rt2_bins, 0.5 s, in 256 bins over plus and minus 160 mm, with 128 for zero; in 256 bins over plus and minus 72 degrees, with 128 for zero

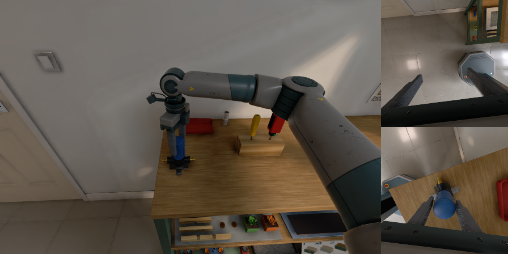R 595 -6 102, 0 0 -100, 86 -50 0, 63. L 343 478 287, 0 0 -100, 0 -100 0, 128. Base. Head -6 36. Camera 142 -7 520, 81 -9 -58, -10 -99 0

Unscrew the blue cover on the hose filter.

0 128 128 127 128 128 31 130 128 128 128 128 128 128 0 128 128 128 128 128
